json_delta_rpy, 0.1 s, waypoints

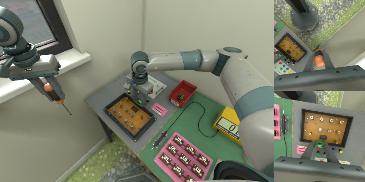R 516 -110 84, 0 0 -100, 82 57 -1, 45. L 484 229 258, 0 0 -100, 0 100 0, 29. Base. Head -12 49. Camera 133 -15 629, 64 -14 -75, -21 -98 0

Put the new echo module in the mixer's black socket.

{"right": {"position": {"x": 5.4, "y": 26.2, "z": -32.1}, "rotation": {"roll": 0.1, "pitch": -0.3, "yaw": -0.1}, "grip": 0.27}, "left": {"position": {"x": 0.0, "y": -0.4, "z": 0.3}, "grip": 0.00}, "base": {"forward": 0.4, "left": -0.1, "turn_left": 0.0}, "head": {"pan": 0.1, "tilt": 0.0}}
